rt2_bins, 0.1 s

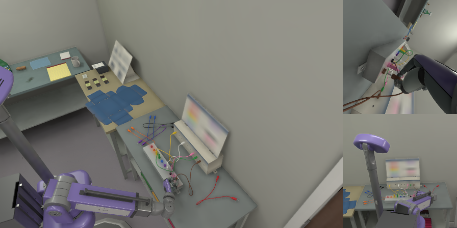R 632 43 92, 85 46 -24, -48 88 -2, 0, tips 16 41 122, 16 62 122, 7 33 70, -8 29 64, -17 31 56. Base. Camera 400 -661 1392, 21 68 -70, 95 -32 -3

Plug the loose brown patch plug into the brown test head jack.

0 128 128 127 128 128 128 255 128 128 128 128 128 128 128 128 128 128 128 128 128 128 128 128 128 128
